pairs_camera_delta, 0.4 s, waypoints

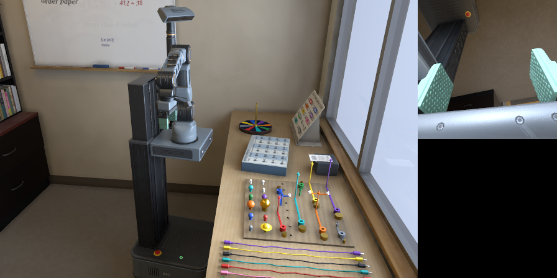R -178 -75 1462, -1 92 40, -24 39 -89, 94. Base. Camera 896, 1 -92 -40

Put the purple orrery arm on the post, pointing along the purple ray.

position x=-2 y=-1 z=+0 rotation rx=-0.1 ry=+0.0 rz=-0.1 | base forward=+35 left=+2 turn_left=+6.9
